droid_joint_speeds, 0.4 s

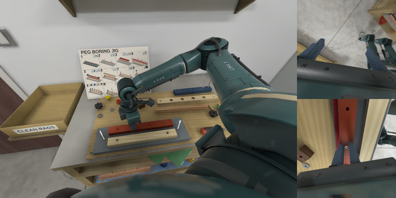R joints 96 45 -112 117 -94 73 -6, 389 -172 60, 0 0 -100, -98 22 0, 15. L joints 47 114 -32 108 111 -101 4, 271 513 289, 0 0 -100, 0 -100 0, 110. Torso joints 426. Base. Head -36 42. Camera 97 -49 500, 60 -44 -67, -59 -81 0

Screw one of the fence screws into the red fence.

[-0.01, 0.01, 0.01, 0.01, -0.01, 0.00, -2.09, 0.86, 0.00, 0.00, 0.00, 0.00, 0.00, 0.00, 0.00, 0.00, -0.001, 0.000, 0.000, 0.000, 0.00, 0.00]
